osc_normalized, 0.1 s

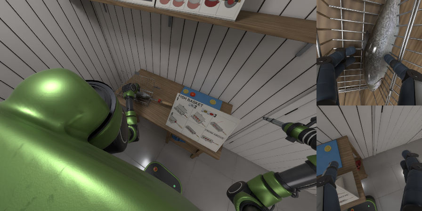R 626 -320 1242, 66 -11 -74, -17 -99 0, 126, tips 0 -75 146, 12 74 147, -12 74 147. L 510 621 952, 19 18 -97, 94 26 23, 59, tips 0 40 146, 12 -36 147, -12 -37 146. Base. Camera 92 44 1732, 46 35 -82, 60 -80 0

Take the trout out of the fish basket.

[0.000, 0.000, 0.000, 0.000, 0.000, 0.000, -1.00, 0.000, 0.000, 0.000, 0.000, 0.000, 0.000, 0.000, 0.000, 0.000, 0.006, 0.002, -0.015, 0.000, 0.000, 0.000, 0.20, 0.000, -0.009, 0.000, 0.000, 0.008, 0.000, 0.000, 0.008, 0.000, 0.000, 0.000, 0.000]
